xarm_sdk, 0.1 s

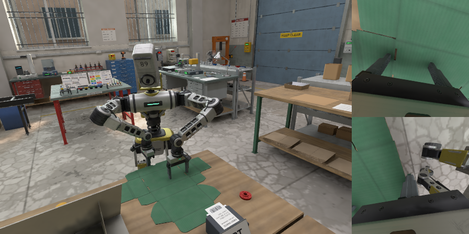R 254 -72 823, -1 0 -100, -95 -32 1, 0. L 404 89 835, 0 0 -100, 32 -95 0, 100. Base. Camera 1390 -75 1541, -93 16 -34, 18 98 -5
right.set_servo_cartesian([254.4, -71.8, 822.6, 179.6, -0.1, -71.4])
right.set_gripper_position(0)
left.set_servo_cartesian([403.9, 89.1, 834.8, 180.0, -0.3, 18.7])
left.set_gripper_position(773)
base.move(0.0, 0.0, 0.0)

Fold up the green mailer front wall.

right.set_servo_cartesian([259.7, -69.8, 827.6, 179.9, 0.0, -71.4])
right.set_gripper_position(4)
left.set_servo_cartesian([404.2, 89.9, 823.9, 180.0, -0.1, 18.7])
base.move(-0.1, 0.0, 0.0)
